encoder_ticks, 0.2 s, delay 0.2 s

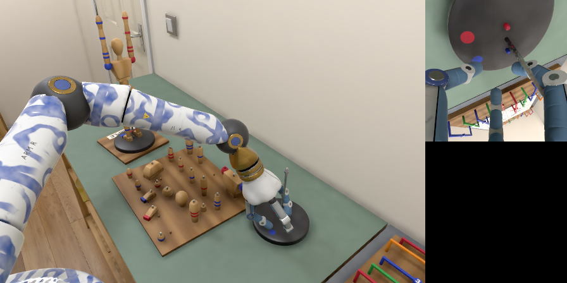R joints -57 73 -69 95 57 41 23, 620 23 58, 29 -41 -86, 64 -59 50, 45, tips 0 -30 146, 26 17 147, -26 15 147. Torso joints 590. Base. Camera 204 -283 624, 48 67 -56, 81 -59 -1
1400,2883,1263,3123,2693,2520,2309,45,0,-30,146,26,17,147,-26,15,147,590,0,0,2048

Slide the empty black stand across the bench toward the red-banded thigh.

1352,2853,1268,3223,2701,2484,2299,28,0,-30,146,16,9,144,-26,15,147,590,0,0,2048
